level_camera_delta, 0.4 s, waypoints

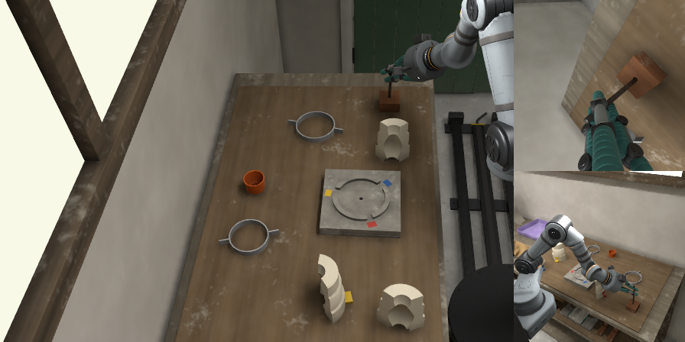R 238 1155 1379, -46 67 58, 75 64 -14, 13. Base. Camera 1290, -9 74 67, 99 12 0

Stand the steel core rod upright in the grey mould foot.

R496425493500498499487
